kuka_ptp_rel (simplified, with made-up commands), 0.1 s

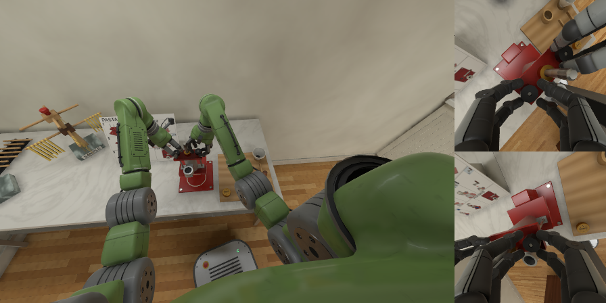R joints -10 2 61 61 82 -151 -153, 545 -41 282, 9 31 -95, -56 -77 -31, 20, tips 18 -18 147, 18 18 146, -18 18 146, -18 -18 146. L joints -7 17 59 40 133 158 157, 570 57 283, -8 -32 -94, -86 -46 23, 21, tips 19 18 146, 18 -19 147, -18 -19 146, -18 19 146. Torso joints 806. Base. Camera 104 -25 844, 56 -20 -81, -34 -94 0

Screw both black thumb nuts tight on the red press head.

R: PTP_REL {A1 0.01, A2 -0.05, A3 0.04, A4 0.01, A5 0.03, A6 -0.03, A7 0.02}
R: GRIP(20.4)
R: SET_index({index_x 0.0, index_y -1.2, index_z 0.0})
R: SET_middle({middle_x 0.0, middle_y -1.2, middle_z 0.0})
R: SET_ring({ring_x 0.0, ring_y 1.2, ring_z 0.0})
L: GRIP(20.2)
L: SET_thumb({thumb_x -0.1, thumb_y -1.6, thumb_z 0.0})
L: SET_index({index_x 0.0, index_y 2.2, index_z -0.3})
L: SET_middle({middle_x 0.0, middle_y 1.7, middle_z 0.0})
L: SET_ring({ring_x 0.0, ring_y -1.6, ring_z 0.0})
